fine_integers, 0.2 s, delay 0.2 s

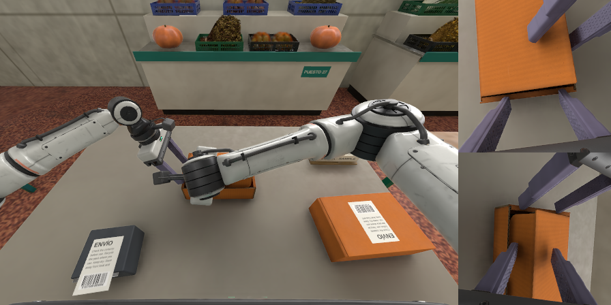R 443 79 123, 57 15 -81, 82 -9 56, 56. L 485 168 89, 1 -33 -95, -100 -3 0, 80. Base. Head 0 48. Camera 146 0 555, 67 0 -74, 0 -100 0
44258,7948,12304,19750,18862,7754,5628,48479,16838,8923,20687,-20155,3436,7990,0,0,0,5,8361

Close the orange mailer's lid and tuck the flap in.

43335,8391,11834,20390,19572,6912,5613,48460,16891,7273,20904,-20200,3282,7970,1,-2,0,9,8358
